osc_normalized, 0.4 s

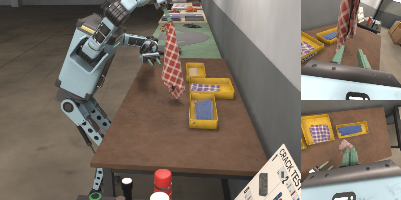R 514 -218 480, 40 -28 -87, -2 -96 29, 2. L 422 -71 187, 40 -88 -24, -91 -41 -1, 40. Base. Camera 617 -1960 701, -11 92 -37, 99 12 -1

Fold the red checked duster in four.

[0.000, 0.000, 0.000, 0.000, 0.000, 0.000, 1.00, 0.000, 0.000, 0.000, 0.000, 0.000, 0.000, 0.27, 0.000, 0.000, 0.000]
